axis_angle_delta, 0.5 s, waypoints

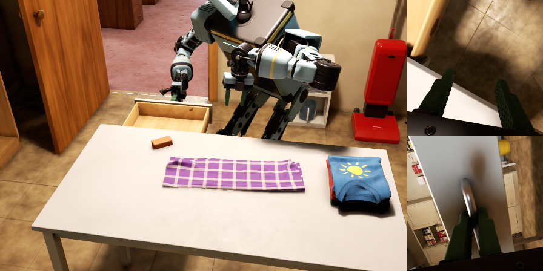R 427 -177 746, 81 57 -10, -8 -6 -100, 10. L 426 211 919, 9 -7 -99, -78 61 -12, 50. Base. Camera 1584 1232 1813, -57 -59 -56, -71 70 -1

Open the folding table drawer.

right position: -1.6 -0.6 -0.1; rotation: 0.03 0.55 0.84 1.0; gripper: 0.0
left position: -0.1 0.0 0.0; rotation: 0.83 0.50 -0.23 0.1
